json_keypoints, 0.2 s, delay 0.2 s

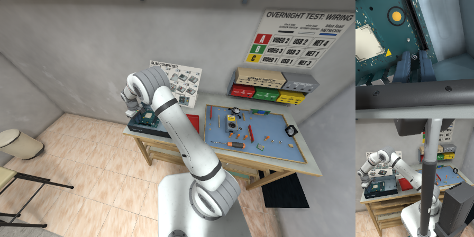R 572 353 879, 0 -1 -100, -81 58 0, 14. Base. Camera 0 141 1536, 64 -8 -76, -12 -99 0
{"arm": {"points": [571.9, 354.1, 998.6, 585.5, 343.5, 878.7, 558.0, 363.2, 878.6]}, "base": [0.0, 0.0, 0.000]}

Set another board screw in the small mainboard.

{"arm": {"points": [571.0, 348.4, 1014.7, 588.1, 335.4, 894.7, 553.4, 359.8, 894.6]}}
